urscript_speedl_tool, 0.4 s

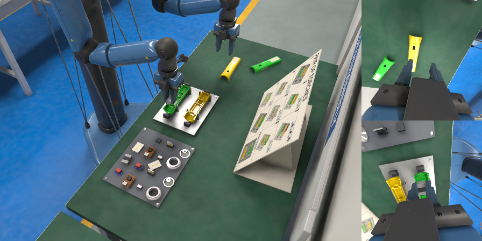R -58 857 857, 0 100 -1, -88 0 47, 23. L 168 839 1122, 0 100 0, -88 0 48, 46. Base. Camera 940, -2 75 66, 100 2 0

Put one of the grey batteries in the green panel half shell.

speedl(in_tool([-0.165, 0.001, 0.008, -0.02, 0.00, 0.02]), a=5) # right
rq_move(215) # right
speedl(in_tool([0.000, 0.000, 0.000, 0.00, 0.00, 0.00]), a=5) # left
rq_move(131) # left
set_base([0.000, 0.000, 0.000])
